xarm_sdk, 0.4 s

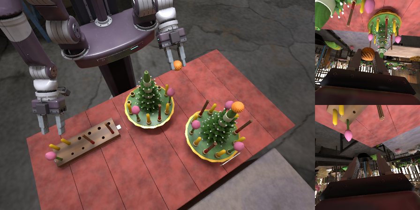R 390 -392 1069, 63 -38 -68, 52 85 0, 52. L 432 132 1177, 72 -12 -68, 17 99 1, 36. Base. Camera 766 -149 1662, -40 23 -89, 50 86 0
right.set_servo_cartesian([390.2, -391.6, 1069.0, 179.9, 47.4, 148.3])
right.set_gripper_position(467)
left.set_servo_cartesian([432.5, 131.7, 1176.5, 178.9, 46.9, 169.3])
left.set_gripper_position(325)
base.move(0.0, 0.0, 0.0)

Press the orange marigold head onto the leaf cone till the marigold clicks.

right.set_servo_cartesian([390.3, -391.7, 1069.0, 179.9, 47.4, 148.4])
left.set_servo_cartesian([394.5, 44.8, 1194.0, 179.2, 46.9, 155.7])
left.set_gripper_position(236)
base.move(0.1, 0.1, 0.0)
